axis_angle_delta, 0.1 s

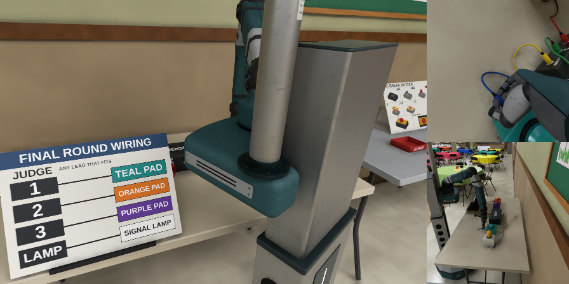R 348 -305 31, -16 -58 -80, 22 76 -61, 1, tips 18 35 106, 19 57 107, 7 45 63. Base. Camera -287 526 583, 64 -65 -41, -70 -71 4

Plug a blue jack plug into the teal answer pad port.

position: 0.7 -0.3 0.0; rotation: -0.81 0.05 -0.59 0.1; gripper: 0.0; thumb: 0.2 1.6 -0.9; index: 0.4 -1.7 -1.0; middle: 0.0 0.0 0.0
base: 0.0 0.0 0.0
